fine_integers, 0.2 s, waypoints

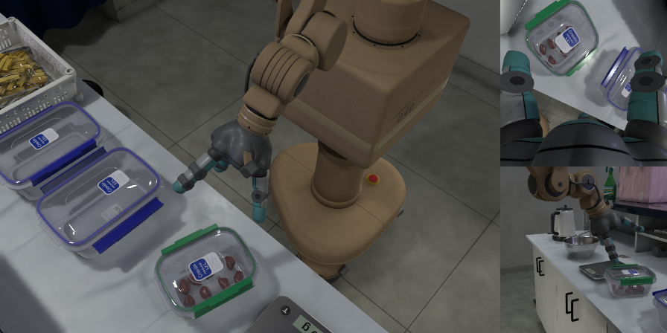R 110 -613 205, -5 -58 -81, -97 -16 17, 133, tips 0 -81 120, 69 40 120, -69 40 120. Camera 486 -934 882, -43 45 -79, 72 70 0
11030,-61255,20522,20162,-16243,4680,13280,0,-8060,11960,6934,4004,12000,-6936,4005,11999

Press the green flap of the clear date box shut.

done
